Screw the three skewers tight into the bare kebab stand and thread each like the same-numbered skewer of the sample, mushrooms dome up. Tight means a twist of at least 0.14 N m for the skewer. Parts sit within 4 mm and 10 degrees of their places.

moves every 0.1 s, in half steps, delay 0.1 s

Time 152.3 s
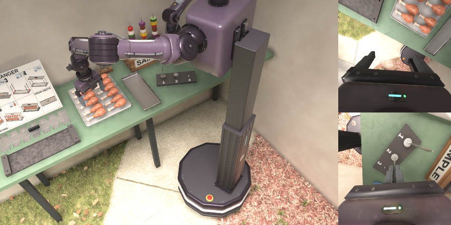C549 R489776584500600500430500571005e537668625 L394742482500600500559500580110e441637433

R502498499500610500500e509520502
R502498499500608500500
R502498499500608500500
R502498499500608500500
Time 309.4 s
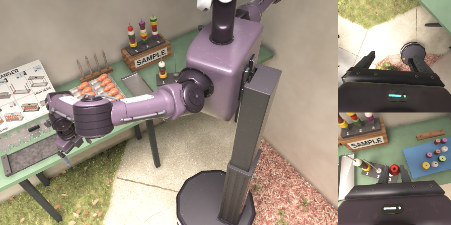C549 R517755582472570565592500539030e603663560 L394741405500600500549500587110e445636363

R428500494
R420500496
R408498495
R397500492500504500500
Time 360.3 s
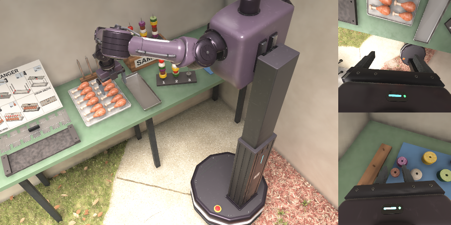C549 R567797670536571561586500450040e609718582 L417741497500600500577500564110e450636439

R500502500
R500510500
R500522500
R502534499
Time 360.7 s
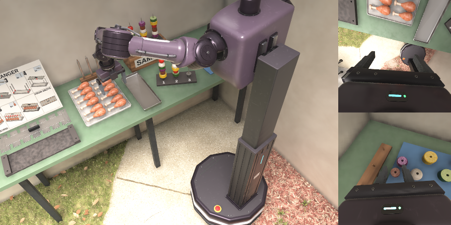C549 R567798671536571561586500450040e608718582 L417741497500600500577500564110e450636439

R502540499
R501532498
R501518498
R504506499
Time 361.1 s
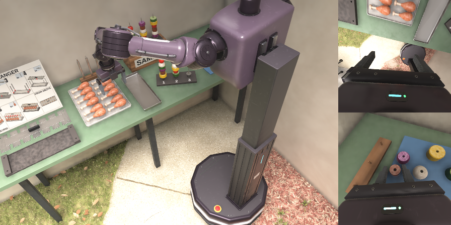C549 R567806671536571561586500450040e601719581 L417741497500600500577500564110e450636439

hold
R503498497
R503498497502500499483
hold
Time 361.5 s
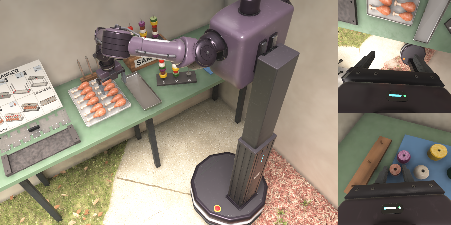C549 R567807671536571561587500450040e600719581 L417741497500600500577500564110e450636439

hold
hold
hold
hold
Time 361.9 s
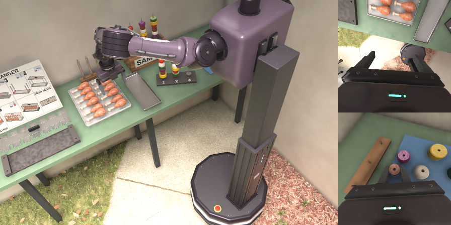C549 R567807671536570562586500450028e600719581 L417741497500600500577500564110e450636439

R503498497500500500493
R503500497500500500504
hold
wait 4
R502486499
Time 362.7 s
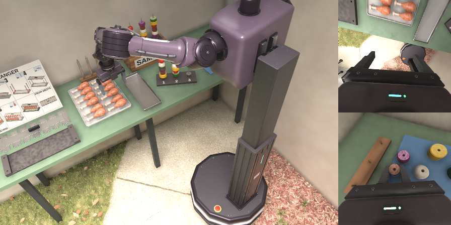C549 R567807671536570562586500450028e600719581 L417741497500600500577500564110e450636439

R501470496
R495450483499496502500
R486436462501492502500
R473434435500486500500
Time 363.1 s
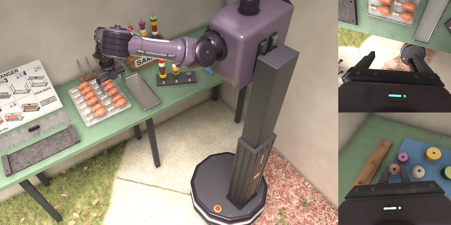C549 R566799668534571562588500452028e607719581 L417742497500600500577500564110e450636439

R460438409500482500500
R450442395500480500500
R447444390500478500500
R447446390499476498500
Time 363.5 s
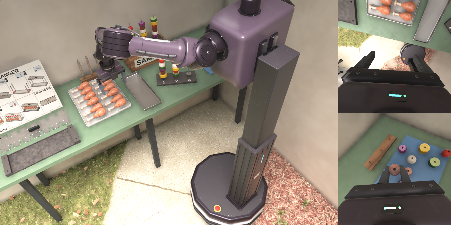C549 R556786648524571567594501465028e622718579 L417741497500600500577500564110e450636439

R447446390500476500500
R446446388500476500500
R446444388500478500500
R446444388498478501500
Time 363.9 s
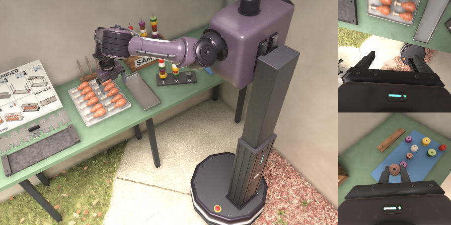C549 R544774623512570570599500483028e627715580 L417741497500600500577500564110e450636439

R446444388498476501500e473500509
R446446388500476500500
R445446390500476500500
R437452399500476500500
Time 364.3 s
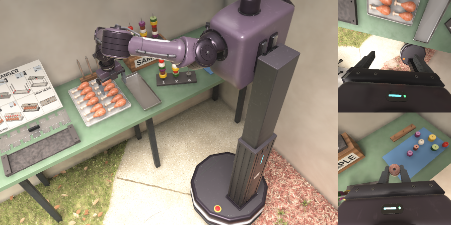C549 R532761598499571571600501501028e622714582 L417741497500600500577500564110e450636439

R428460413500476500500
R408472439500474500500
R390486464500474500500
R385496480498474501500
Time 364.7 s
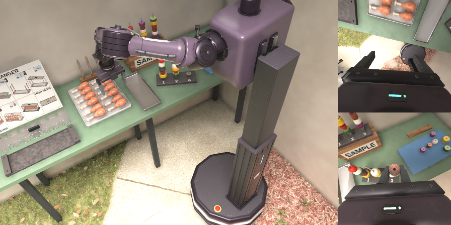C549 R513754582486571569598500520028e606719581 L417741497500600500577500564110e450636439

R392500489499476502500
R422500493501482502500
R456498497501488502500
R484500500
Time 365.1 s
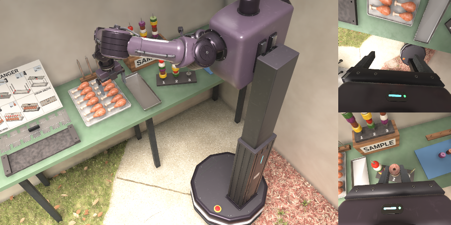C549 R492754579475571566594500535028e590720578 L417742497500600500577500564110e450636439

R498500501
hold
hold
hold
